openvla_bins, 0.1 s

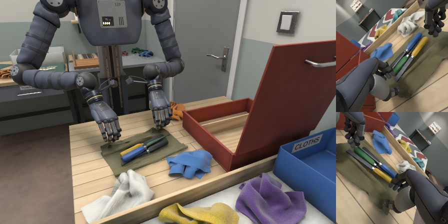R -212 89 786, 4 91 41, 70 27 -66, 32, tips 15 23 125, 21 70 125, 4 70 125, -13 71 122, -27 73 110. L -46 47 872, 1 91 41, -34 -38 86, 30, tips 15 -24 124, 21 -69 125, 4 -69 125, -13 -70 122, -28 -72 110. Base. Camera 1304, 1 -89 -46

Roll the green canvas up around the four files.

126 128 132 131 128 131 85 128 128 128 128 128 128 128 128 128 128 128 128 128 128 128 125 128 131 131 126 129 80 128 128 128 128 128 128 128 128 128 128 128 128 128 128 128 128 128 128
